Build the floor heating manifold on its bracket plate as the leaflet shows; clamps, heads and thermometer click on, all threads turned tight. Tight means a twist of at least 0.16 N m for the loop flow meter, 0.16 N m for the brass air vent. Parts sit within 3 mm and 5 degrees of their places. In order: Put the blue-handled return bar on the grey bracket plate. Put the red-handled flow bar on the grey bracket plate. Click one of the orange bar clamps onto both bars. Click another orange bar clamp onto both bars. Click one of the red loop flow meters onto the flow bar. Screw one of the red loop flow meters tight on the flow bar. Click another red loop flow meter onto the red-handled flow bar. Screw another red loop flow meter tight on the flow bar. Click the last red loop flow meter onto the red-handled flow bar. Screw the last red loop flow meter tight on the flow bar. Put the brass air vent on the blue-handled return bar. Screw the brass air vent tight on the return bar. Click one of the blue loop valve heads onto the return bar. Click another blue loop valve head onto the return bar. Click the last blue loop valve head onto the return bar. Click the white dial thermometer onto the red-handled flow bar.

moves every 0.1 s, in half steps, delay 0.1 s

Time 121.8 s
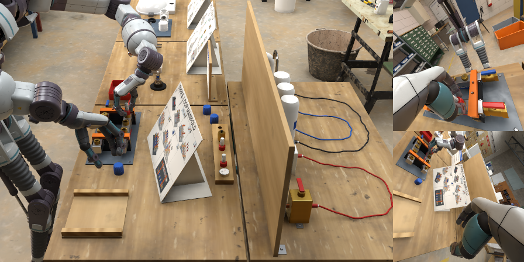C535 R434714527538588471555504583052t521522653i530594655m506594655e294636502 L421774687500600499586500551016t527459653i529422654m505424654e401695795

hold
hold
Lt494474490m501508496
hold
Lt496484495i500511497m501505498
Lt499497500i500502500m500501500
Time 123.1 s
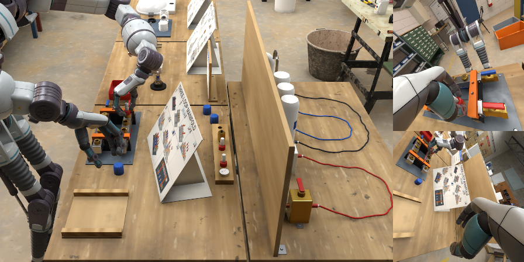C535 R433714527538588471555504583052t521522653i530594655m506594655e294636502 L421775688500600499585500552025t526464654i529418654m505419654e400695796

Lt496506500i501497500m501496500
Lt497501500
Lm500501500
Li500501500
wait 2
R509484499t500504500i500497500m500497500 L500480500
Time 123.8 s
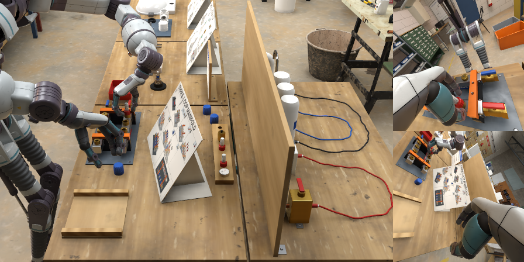C535 R433714527538588471555504583052t521522653i530594655m506594655e294636502 L421774687500600499585500552036t521470653i530414654m506414654e400695796

R520468502t500508500i500493500m500494500 L500460500
R533460503504506500500t500511500i500490500m500491500 L502444499
R548462505509516499500t500510500i500489500m500490500 L502440503499498498500e501468513
R566460508514528496500t500504500i500494500m500495500 L513434520499490491500e486456535
R579458514522538493500t500503500i500496500m500496500 L525434541497482480500e463454558
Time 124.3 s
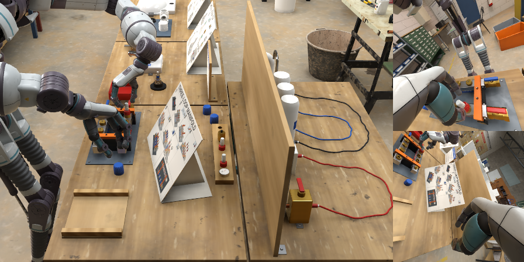C535 R442706527536589472562500579029t521533653i530582655m506583655e298638501 L422762688502600499585499553036t521470653i530414654m506414654e400690797

R585462520524546490500t501506498i500495498m500498499 L529442555492474468500e435458581
R581468525524548490500t500500499i500499500m500499500 L526454561487468461500e412464593
R575476526523550488500t500501500i500499500m500499500 L525460567486464462500
R570482525522550486500t500507499i500495499m500497499 L524460568483460466500
R568494526524550485500t500497501i500501500m499500500 L524462572483454473500
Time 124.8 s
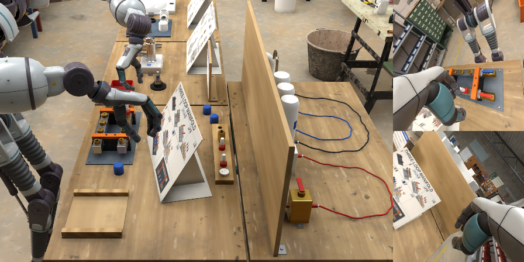C535 R463698533532592478588480543023t522536653i530579654m506581654e314647498 L430748703533594496563482575036t521470653i530414654m506414654e382679818

R568496530524552485500t500498501m500500501 L527458577481448481500
R569498535524554485500m500501501 L526458583479446489500
R568500538521556485500 L524458584479444497500
R567504539522556486500 L521456583480442498500
R563510541523556488500 L518456581480442498500
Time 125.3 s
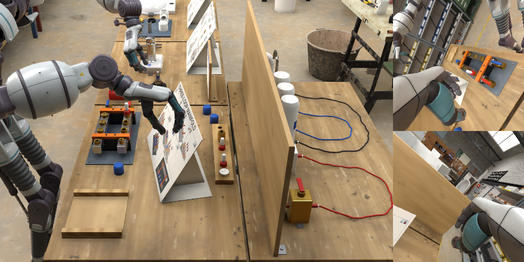C535 R481697542534593483593464491024t522536653i530580654m506580655e333664499 L438737724545590501517491598036t521470653i530414654m506414654e353673835

R563516543521556489500e614582539 L514454583480444498500
R563522548522556491500e622580551 L510454588483444499500
R565526556524556492500e627580567 L508452592486444500500
R564534561523556495500 L505452591487448499500
R564542569521552496500 L503456583490458495500
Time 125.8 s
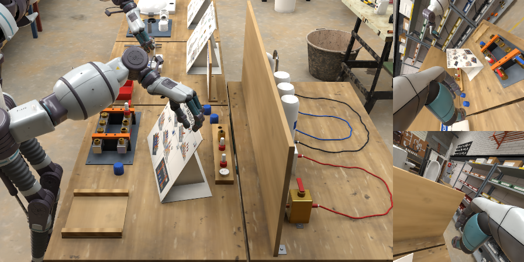C535 R498702554534593489572466439024t522536653i530580654m506580655e363685511 L440724748542590510465506593036t521470653i530414654m506414654e329665842

R563552574520548497500 L498466572492468495500
R560556578515536498500 L497468559494478494500
R556560578509518499500e575540578 L494472551496484493500
R549566578504506502500e557532566 L495482534497490495500
R542566578504502502500e548532562 L497490514
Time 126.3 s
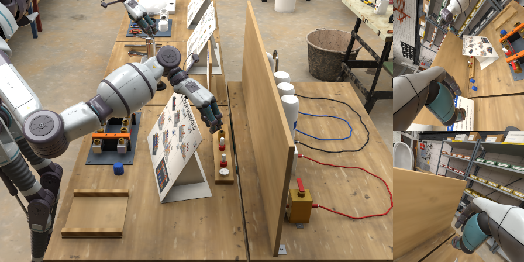C535 R513716574533594494549477416024t522536653i530580654m506580655e389702534 L440715765543589514444514581036t521470653i530414654m506414654e311659843

R538572575503500505500e542534563
R535574575503500508500e540530564
R530570571503500512500e539524563
R524568565504498514500e536520562
R519556554504498514500
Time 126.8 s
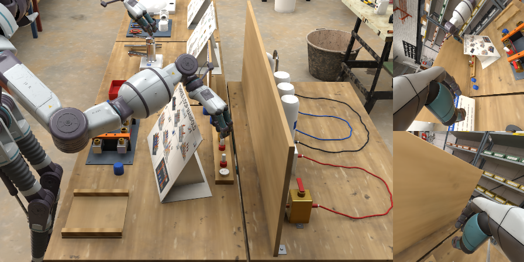C535 R522735594525597497550484415024t522536653i530580654m506580655e401709551 L440715766543589515443514581036t521470653i530414654m506414654e309658843

R513544544503500512500
R508538532502500511500
R507532526501500509500
R505520516
R501508506501500502500
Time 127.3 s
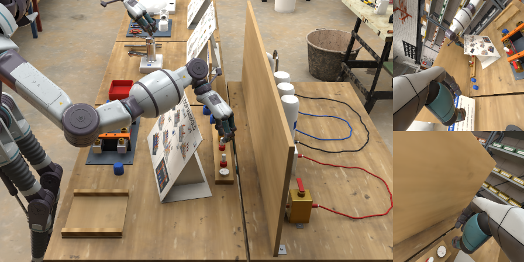C535 R525746604515599499552491415024t522536653i530580654m506580655e407713563 L440714766544589515443514581036t521470653i530414654m506414654e309658843

hold
R499498498
hold
Re504480488
R501500502e511456476
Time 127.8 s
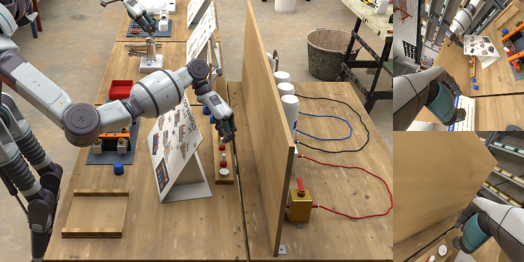C535 R525747604514599499552492415024t522536653i530580654m506580655e407713564 L440714766544589515443515581036t521470653i530414654m506414654e309658843

Re514442473
Re513442475
Re511440476
Re513440480
Re513438483
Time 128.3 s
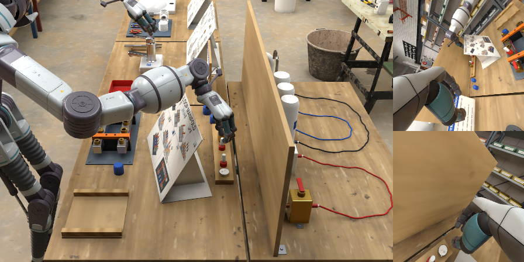C535 R525747604515599499552491415024t522536653i530580654m506580655e411699558 L440714766544589515443515581036t521470653i530414654m506414654e309658843

Re511438488
R500498500e511438491
Re512438493
Re512440497
Re512438500
